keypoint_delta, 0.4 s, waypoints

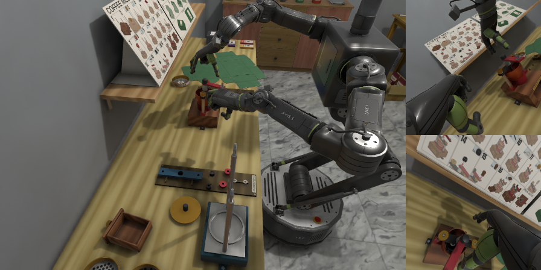R 9 506 989, 3 100 -2, -92 4 38, 96, tips 15 -12 123, 24 106 124, 6 106 125, -10 41 66, -22 39 59. L 46 543 763, -40 87 30, 70 50 -51, 33, tips 15 -14 108, 16 -79 110, 6 -44 74, -10 -40 66, -22 -39 60. Base. Camera 760, 0 66 75, 100 0 0

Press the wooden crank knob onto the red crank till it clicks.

R511511527478501508520498491t500518501i500486501m500488499r500500500l501500500 L500500500497498502503502497t500500500i500500500m500500500r500500500l500500500 B500500500
